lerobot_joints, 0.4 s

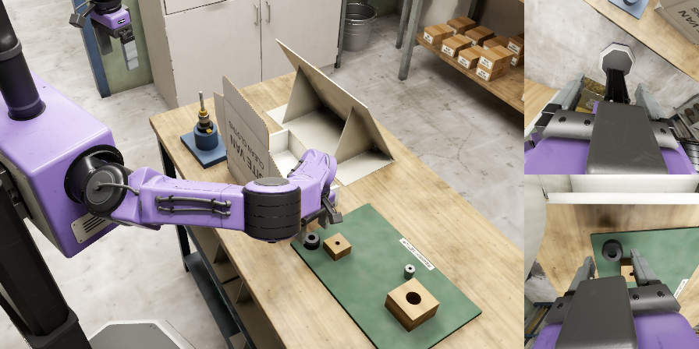R joints 125 65 28 104 -63 -69 -34, 459 -393 66, -1 0 -100, 99 -14 -1, 66. L joints 153 43 67 120 103 110 -149, 336 126 407, 0 0 -100, 0 -100 0, 94. Torso joints 836. Base. Camera -209 -878 1056, 51 50 -70, 69 -73 -2
{"right_j1.pos": 124.8, "right_j2.pos": 65.5, "right_j3.pos": 28.2, "right_j4.pos": 103.8, "right_j5.pos": -63.2, "right_j6.pos": -69.2, "right_j7.pos": -34.1, "right_grip.pos": 71, "left_j1.pos": 152.7, "left_j2.pos": 43.5, "left_j3.pos": 66.6, "left_j4.pos": 119.6, "left_j5.pos": 102.6, "left_j6.pos": 110.4, "left_j7.pos": -148.9, "left_grip.pos": 100, "t1.pos": 836.3, "forward.pos": 0.0, "left.pos": 0.0, "turn_left.pos": 0.0}

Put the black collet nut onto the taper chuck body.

{"right_j1.pos": 120.2, "right_j2.pos": 63.4, "right_j3.pos": 28.4, "right_j4.pos": 101.7, "right_j5.pos": -64.9, "right_j6.pos": -64.4, "right_j7.pos": -35.6, "right_grip.pos": 71, "left_j1.pos": 152.6, "left_j2.pos": 43.5, "left_j3.pos": 66.6, "left_j4.pos": 119.6, "left_j5.pos": 102.6, "left_j6.pos": 110.4, "left_j7.pos": -149.0, "left_grip.pos": 100, "t1.pos": 836.3, "forward.pos": 0.0, "left.pos": 0.1, "turn_left.pos": 0.0}
